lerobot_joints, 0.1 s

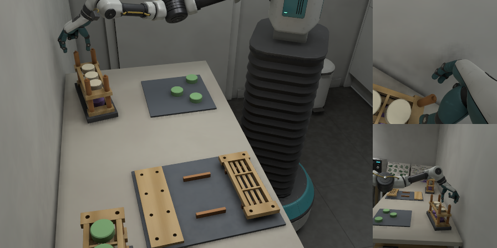R joints 39 62 54 28 -71 28, 397 -801 202, 1 -5 -100, 49 -87 5, 72, tips 15 3 124, 23 90 126, 6 90 126, -10 41 63, -22 39 56. Torso joints 401. Base. Camera 1602 41 912, -75 -24 -61, -31 95 1
{"j1.pos": 38.8, "j2.pos": 62.4, "j3.pos": 53.5, "j4.pos": 27.5, "j5.pos": -70.9, "j6.pos": 27.7, "grip.pos": 75, "thumb_x.pos": 14.7, "thumb_y.pos": 3.0, "thumb_z.pos": 124.2, "index_x.pos": 23.5, "index_y.pos": 89.8, "index_z.pos": 125.7, "middle_x.pos": 5.9, "middle_y.pos": 90.0, "middle_z.pos": 125.6, "ring_x.pos": -10.0, "ring_y.pos": 40.7, "ring_z.pos": 63.0, "little_x.pos": -21.9, "little_y.pos": 38.9, "little_z.pos": 55.9, "t1.pos": 401.0, "forward.pos": 0.0, "left.pos": 0.0, "turn_left.pos": 0.0}

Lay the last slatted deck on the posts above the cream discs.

{"j1.pos": 36.9, "j2.pos": 59.3, "j3.pos": 62.7, "j4.pos": 22.0, "j5.pos": -79.2, "j6.pos": 38.2, "grip.pos": 77, "thumb_x.pos": 14.8, "thumb_y.pos": 2.6, "thumb_z.pos": 124.0, "index_x.pos": 24.1, "index_y.pos": 89.9, "index_z.pos": 125.9, "middle_x.pos": 5.8, "middle_y.pos": 90.7, "middle_z.pos": 125.5, "ring_x.pos": -10.0, "ring_y.pos": 40.2, "ring_z.pos": 65.6, "little_x.pos": -20.9, "little_y.pos": 38.9, "little_z.pos": 57.3, "t1.pos": 401.0, "forward.pos": 0.2, "left.pos": 0.1, "turn_left.pos": 0.0}
